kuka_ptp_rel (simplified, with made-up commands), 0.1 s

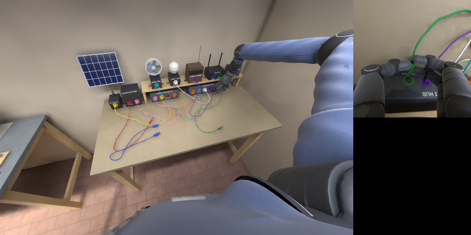R joints 102 56 -124 74 -58 17 13, 870 -616 895, 14 14 -98, -13 98 12, 3, tips 0 -14 159, 15 11 159, -15 13 161. Torso joints 733. Base. Head -15 49. Camera 133 -29 1545, 63 -16 -76, -26 -97 0

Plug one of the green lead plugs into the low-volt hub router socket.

GRIP(0.0)
SET_thumb({thumb_x 0.0, thumb_y -2.0, thumb_z 3.1})
SET_index({index_x 0.0, index_y 2.7, index_z 1.2})
SET_middle({middle_x 0.0, middle_y 1.9, middle_z 2.2})
